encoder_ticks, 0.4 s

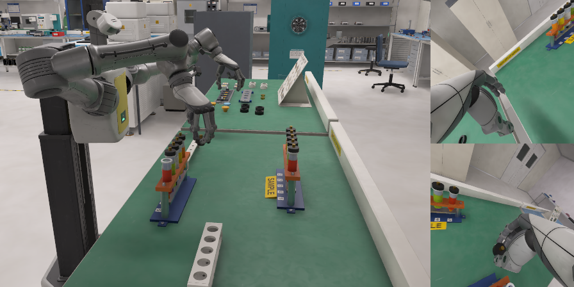R joints 76 117 -59 119 -100 87 -105, 433 -514 225, 1 0 -100, 60 -80 1, 24, tips 15 29 134, 25 69 135, 6 69 135, -11 47 60. L joints 67 67 -37 135 73 -92 62, 559 192 223, 0 0 -100, -96 27 0, 69, tips 12 -8 134, 26 -93 136, 7 -94 136, -11 -44 71. Torso joints 574. Base. Camera 434 -1552 567, 3 94 -33, 100 -4 0
2907,3380,1378,3401,914,3041,859,24,15,29,134,25,69,135,6,69,135,-11,47,60,2811,2813,1630,3585,2882,1001,2758,69,12,-8,134,26,-93,136,7,-94,136,-11,-44,71,574,0,0,2048

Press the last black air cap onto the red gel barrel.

2898,3599,1287,3503,983,2848,710,9,16,47,129,24,60,132,6,61,132,-11,46,60,2812,2811,1628,3583,2880,1001,2757,69,12,-9,134,26,-93,136,7,-93,135,-11,-44,71,574,0,0,2048
